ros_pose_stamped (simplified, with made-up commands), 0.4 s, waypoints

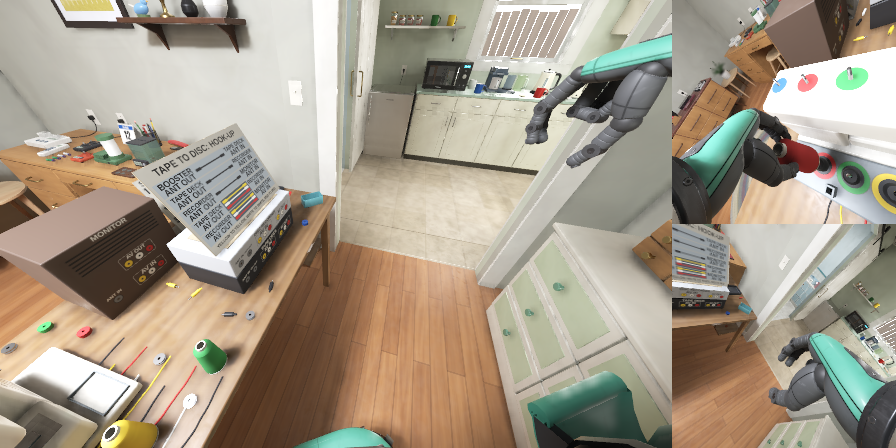R 314 -398 544, 14 0 -99, 99 0 14, 44, tips 16 17 125, 24 76 125, 6 76 125, -10 40 66, -21 39 59. L 226 678 226, 0 -1 -100, -97 -24 0, 34, tips 16 -20 124, 24 -68 125, 6 -70 125, -10 -43 56, -22 -42 51. Base. Head -15 38. Camera 103 -23 657, 73 -21 -65, -27 -96 1
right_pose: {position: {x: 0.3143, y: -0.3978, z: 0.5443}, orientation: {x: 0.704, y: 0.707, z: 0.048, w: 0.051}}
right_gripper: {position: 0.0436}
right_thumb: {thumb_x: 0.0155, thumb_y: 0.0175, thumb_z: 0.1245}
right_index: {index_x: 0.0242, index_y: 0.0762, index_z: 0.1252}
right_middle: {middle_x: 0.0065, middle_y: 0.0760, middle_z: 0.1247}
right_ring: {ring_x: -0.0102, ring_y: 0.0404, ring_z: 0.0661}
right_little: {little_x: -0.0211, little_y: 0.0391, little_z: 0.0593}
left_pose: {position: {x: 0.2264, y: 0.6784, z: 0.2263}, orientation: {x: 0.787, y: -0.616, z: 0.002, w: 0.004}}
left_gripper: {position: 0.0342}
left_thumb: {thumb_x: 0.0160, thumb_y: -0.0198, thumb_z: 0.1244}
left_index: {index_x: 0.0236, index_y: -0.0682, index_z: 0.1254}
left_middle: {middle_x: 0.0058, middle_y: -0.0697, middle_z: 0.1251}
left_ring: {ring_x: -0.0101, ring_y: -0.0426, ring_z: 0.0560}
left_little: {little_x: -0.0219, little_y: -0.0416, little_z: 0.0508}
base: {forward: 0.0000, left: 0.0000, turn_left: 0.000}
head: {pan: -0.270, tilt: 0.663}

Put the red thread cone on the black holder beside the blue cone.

right_pose: {position: {x: 0.3142, y: -0.3979, z: 0.5443}, orientation: {x: 0.704, y: 0.707, z: 0.048, w: 0.051}}
right_gripper: {position: 0.0440}
right_thumb: {thumb_x: 0.0155, thumb_y: 0.0173, thumb_z: 0.1245}
right_index: {index_x: 0.0242, index_y: 0.0763, index_z: 0.1252}
right_middle: {middle_x: 0.0064, middle_y: 0.0755, middle_z: 0.1247}
right_ring: {ring_x: -0.0103, ring_y: 0.0405, ring_z: 0.0654}
right_little: {little_x: -0.0206, little_y: 0.0389, little_z: 0.0591}
left_pose: {position: {x: 0.2248, y: 0.6763, z: 0.2039}, orientation: {x: 0.787, y: -0.617, z: 0.006, w: 0.001}}
left_gripper: {position: 0.0192}
left_thumb: {thumb_x: 0.0164, thumb_y: -0.0397, thumb_z: 0.1194}
left_index: {index_x: 0.0226, index_y: -0.0584, index_z: 0.1233}
left_middle: {middle_x: 0.0063, middle_y: -0.0611, middle_z: 0.1222}
left_ring: {ring_x: -0.0102, ring_y: -0.0428, ring_z: 0.0559}
left_little: {little_x: -0.0213, little_y: -0.0413, little_z: 0.0510}
base: {forward: 0.0000, left: 0.0001, turn_left: 0.000}
